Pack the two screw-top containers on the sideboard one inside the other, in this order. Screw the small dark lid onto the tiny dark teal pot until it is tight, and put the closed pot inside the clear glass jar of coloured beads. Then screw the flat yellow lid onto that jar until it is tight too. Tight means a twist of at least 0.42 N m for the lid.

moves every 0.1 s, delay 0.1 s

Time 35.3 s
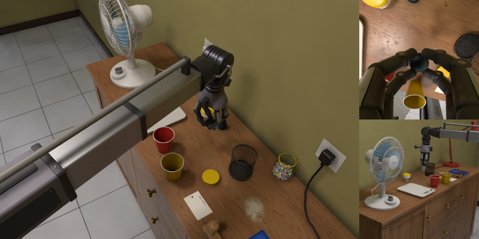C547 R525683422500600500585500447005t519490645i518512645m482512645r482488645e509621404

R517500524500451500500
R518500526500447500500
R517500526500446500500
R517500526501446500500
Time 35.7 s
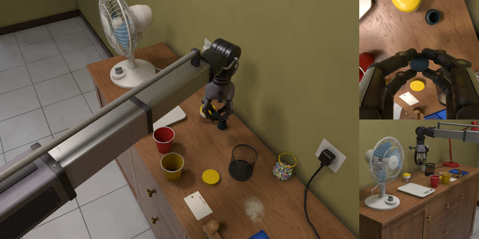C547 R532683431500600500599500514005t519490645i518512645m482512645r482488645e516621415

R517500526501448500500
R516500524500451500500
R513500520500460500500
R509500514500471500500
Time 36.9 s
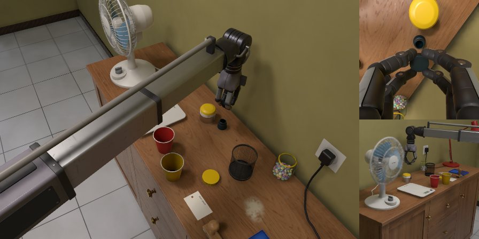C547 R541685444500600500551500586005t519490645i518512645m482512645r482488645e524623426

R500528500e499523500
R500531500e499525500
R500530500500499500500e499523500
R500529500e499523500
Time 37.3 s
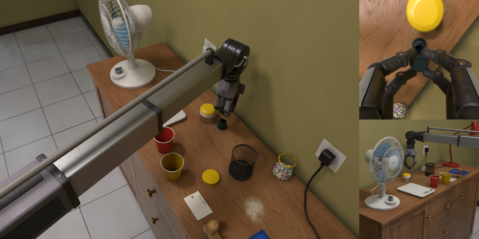C547 R541695444500600500550500586005t519490645i518512645m482512645r482488645e524633426

R500528500e499524500
R500523500e499523500
R500513500e500513500
hold
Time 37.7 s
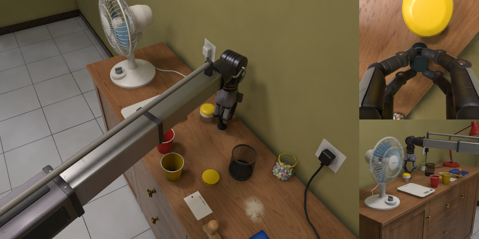C547 R541703444500600500550500587005t519490645i518512645m482512645r482488645e524642426

R500499500i501494498m501492497r501507498
hold
hold
R499500501
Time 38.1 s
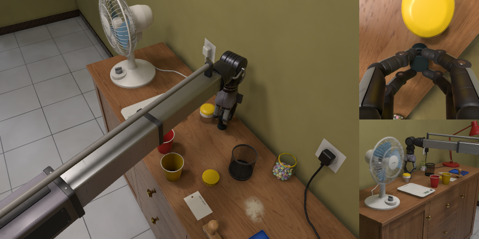C547 R541703444500600500550500587005t519490645i518511645m482512645r482488646e524642426

R498500501
R498500501
hold
hold
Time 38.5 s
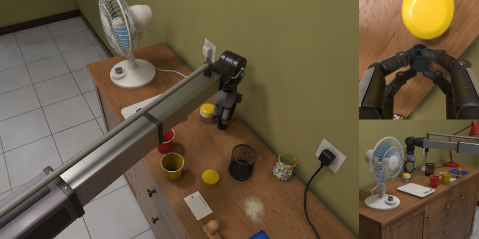C547 R540703444500600500550500587005t519490645i518511645m482512645r482488646e524642426

hold
R500501500
R500505500e499505499
R500508500e499508499
R500507500i501494498m501493497r501508497e499507499
hold
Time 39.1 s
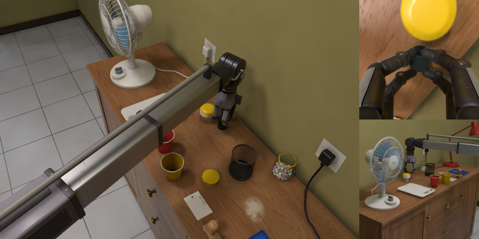C547 R540706444500600500550500587005t519490645i518511645m482512645r482488646e524644426

hold
R501500497500501500500
R502500493
R502500487500501500500
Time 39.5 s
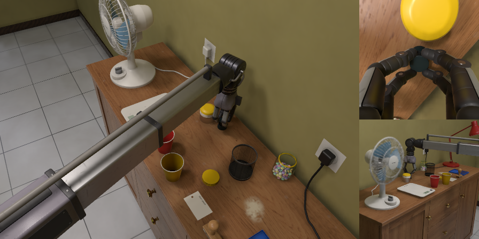C547 R540706443500600500551500586005t519490645i518511645m482512645r482488646e524644425

R502500484500501500500
R502500486500502500500
R503500489
hold
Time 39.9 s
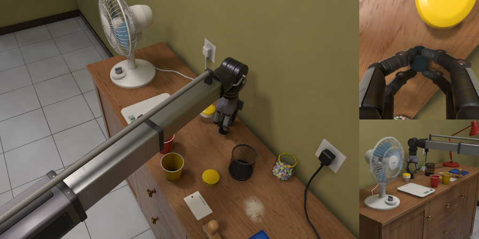C547 R541706438500600500552500585005t519490645i518511645m482512645r482488646e524644420

hold
hold
Rt499503499i501495498m501495498r501506497
Rt500501499i500498499m500498499r500502499
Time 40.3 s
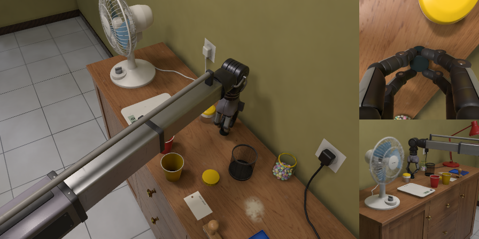C547 R541706437500600500552500585006t519490645i518511645m482512645r482488646e524644419

Rt500499500i500501500m500501500r500499500
Rt500499500i500501500m500501500r500499500
Rt500498500i500502500m500501500r500498500
Rt500498500i500502500m500502500r500498500
Rt500493500i500506500m500506500r500494500
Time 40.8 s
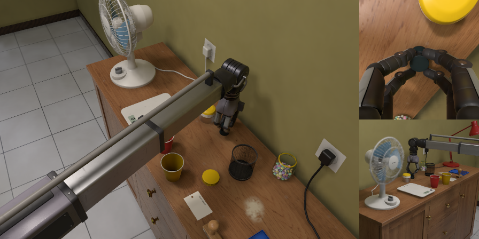C547 R541706437500600500552500585010t519487646i518514645m482514646r482486646e524644419

Rt500489501i500510501m500510501r500491501
Rt500492501i500508501m500508501r500493501
Rm500504501
hold
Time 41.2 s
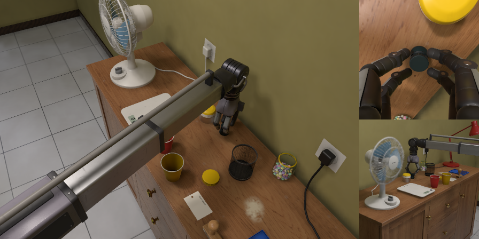C547 R541706437500600500552500585028t519478647i518522646m482523646r482478647e524644419

hold
R500498500
R500493500e499493499
R500489500e499489499
R500489500e499490499
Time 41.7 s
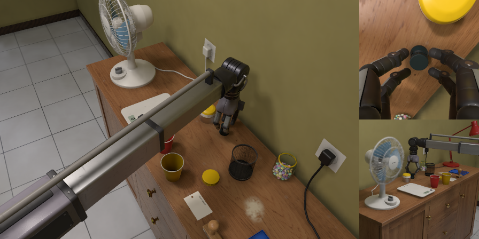C547 R541703437500600500552500585029t519477647i518523646m482523647r482478647e524642419

hold
hold
hold
R500501500500491500500t500502500i500498500m500498500r500502500
R500500500500481500500t500505498i500493498m500492498r500507498
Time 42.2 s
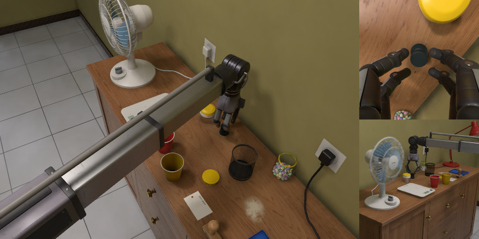C547 R541702437500600500552500585029t519477647i518523646m482523647r482478647e524641419

R500500500500468500500t500503500i500496500m500496500r500503500
R500500500500460500500t500503499i500496499m500495499r500504499
R500500500500454500500t500500501i500501501m500500501r500500501
R500500500500451500500t500503501i500497501m500496501r500504501
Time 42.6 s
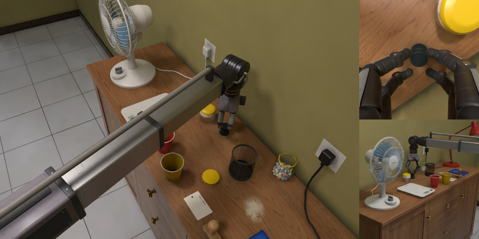C547 R541702437500600500508500600020t519482646i518518646m482518646r482482646e524641419

R500500500500450500500
R500500500500451500500t500505500i500496500m500495500r500505500
R500500500500450500500t500506500i500495500m500495500r500505500
R500500500500450500500t500503499i500497499m500496499r500504499
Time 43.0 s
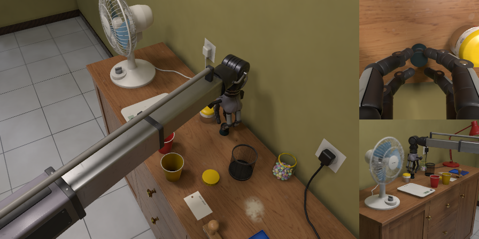C547 R541702437500600500442500581014t519485647i518515647m482514647r482486647e524640419

R500500500500449500500t500505498i500491497m500491497r500509497
R500500500500450500500t500501500i500499500m500498500r500501500
R500500500500450500500t500504499i500496499m500495498r500505498
R500500500500450500500t500499501i500502501m500503501r500497501
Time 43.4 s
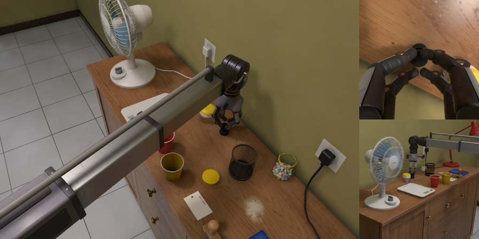C547 R541702437500600500403500524004t519490646i518510645m482508646r482492646e524640419

R500500500500451500500i500501501
R500500500500455500500
R500500500500463500500
R500500500500474500500
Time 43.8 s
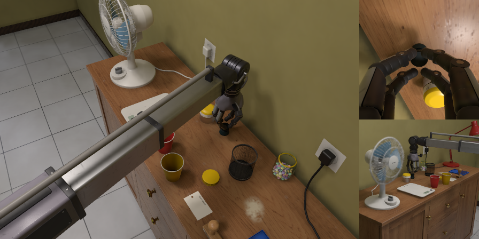C547 R541702437500600500409500459006t519489646i518511646m482510646r482490646e524640419

R500500500500486500500
R500500500500494500500
hold
hold
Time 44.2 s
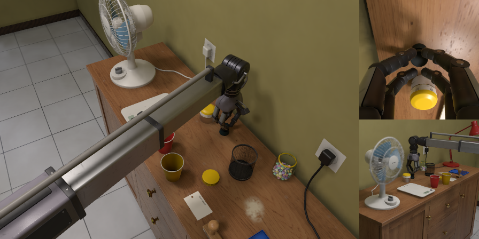C547 R541702437500600500418500443006t519489646i518511646m482510646r482489646e524640419

Rt500502500i500497500m500498500r500502500
Rt500505500i500495500m500496500r500504500
hold
Rt500505500i500495500m500496500r500504500
Rt500501500i500498500m500499500r500501500
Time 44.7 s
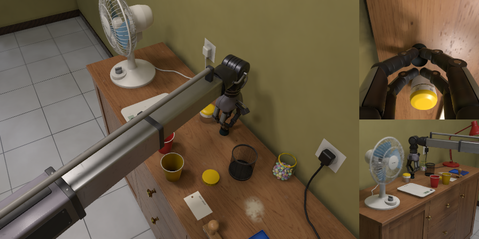C547 R541702437500600500418500443000t519493647i518508647m482507646r482492646e524640419

Rt499509496i500486493m500487494r500513494
Rt499504498i500493497m500494498r500506498
Rt500504498m500495498
hold
Ri500495498r500504498
R500503500t500503499
R500506500e500506500
R500506500t500503498e500506500
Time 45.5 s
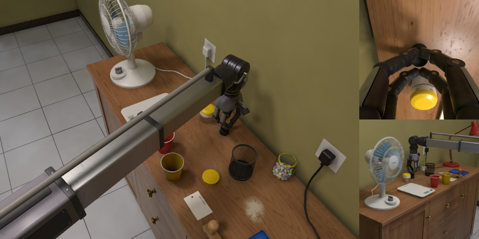C547 R541703437500600500418500443000t519494647i518506647m482506646r482494646e524641419

R500504501t500507496i500489495m500490495r500510495
R500504501t500520489i500473483m500473484r500527484
Rt500530480i500460469m500461470r500540470
Rt500532479i500458466m500459467r500542467
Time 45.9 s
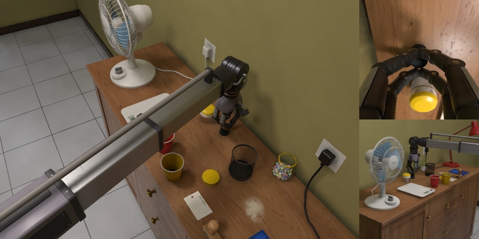C547 R541703437501600500418501443000t519495645i518505645m482504645r482494645e524642419

Ri500458467
Rt500530480m500460468r500541468
hold
R500503501
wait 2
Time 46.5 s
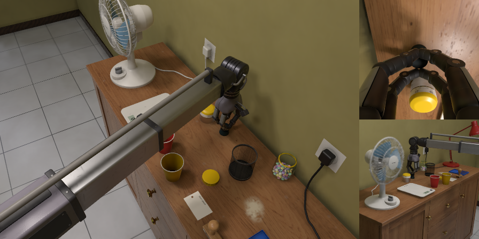C547 R541703437501600500418501443000t519496645i518505645m482504644r482495644e524643419

hold
R500503501500522501500
R500503501500545501500
R501503501500556501500
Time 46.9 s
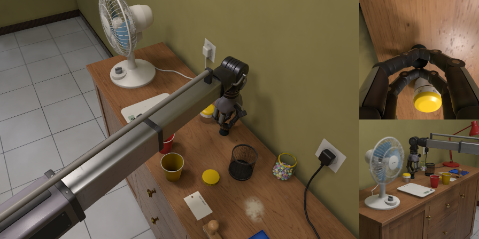C547 R541703437501600500405501470000t519496645i518505645m482504644r482495644e524643419

R501503501500557501500
R500503501500557501500
R500503501500559501500
R501503501500559501500
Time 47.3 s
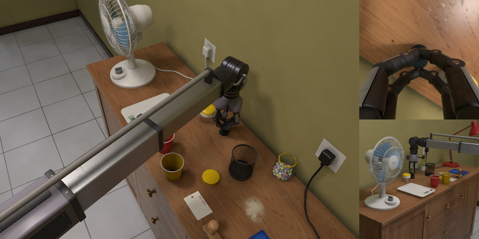C547 R541703437500600500411500546000t519496645i518505645m482504644r482495644e524643419

R501503501500559501500
R500503501500558500500
R500503501500559500500
R500502501500558500500
